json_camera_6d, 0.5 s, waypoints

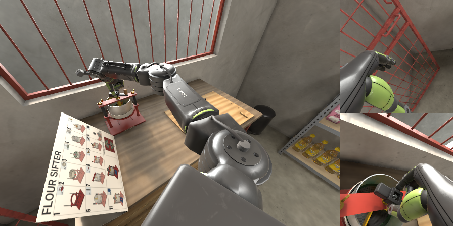R -312 -112 727, 0 73 68, -4 -68 73, 12, tips 15 28 124, 15 65 125, 7 44 63, -10 42 56, -22 41 51. L -485 279 25, -1 74 68, 91 29 -30, 96, tips 15 12 123, 21 -106 124, 4 -106 125, -13 -107 122, -28 -104 102. Base. Head -56 42. Camera 641, 0 -74 -67
{"right": {"position": [-0.312, -0.112, 0.727], "rotation": [-0.999, 0.026, -0.026, -0.037, -0.678, 0.734], "gripper": 0.012, "thumb": [0.015, 0.028, 0.124], "index": [0.015, 0.065, 0.125], "middle": [0.007, 0.044, 0.063], "ring": [-0.010, 0.042, 0.056], "little": [-0.022, 0.041, 0.051]}, "left": {"position": [-0.485, 0.279, 0.025], "rotation": [0.413, -0.612, 0.674, 0.911, 0.286, -0.298], "gripper": 0.096, "thumb": [0.015, 0.012, 0.123], "index": [0.021, -0.106, 0.124], "middle": [0.004, -0.106, 0.125], "ring": [-0.013, -0.107, 0.122], "little": [-0.028, -0.104, 0.102]}, "base": [0.000, 0.000, 0.000], "head": [-0.970, 0.732]}

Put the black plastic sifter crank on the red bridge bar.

{"right": {"position": [-0.313, -0.101, 0.738], "rotation": [-0.999, 0.026, -0.026, -0.037, -0.678, 0.735], "gripper": 0.000, "thumb": [0.017, 0.041, 0.120], "index": [0.017, 0.052, 0.121], "middle": [0.007, 0.045, 0.063], "ring": [-0.011, 0.042, 0.057], "little": [-0.021, 0.041, 0.051]}, "left": {"position": [-0.485, 0.279, 0.025], "rotation": [0.413, -0.612, 0.674, 0.911, 0.286, -0.298], "gripper": 0.096, "thumb": [0.015, 0.012, 0.123], "index": [0.021, -0.106, 0.124], "middle": [0.004, -0.106, 0.125], "ring": [-0.013, -0.107, 0.122], "little": [-0.028, -0.104, 0.102]}, "base": [0.000, 0.000, -0.001], "head": [-0.971, 0.732]}
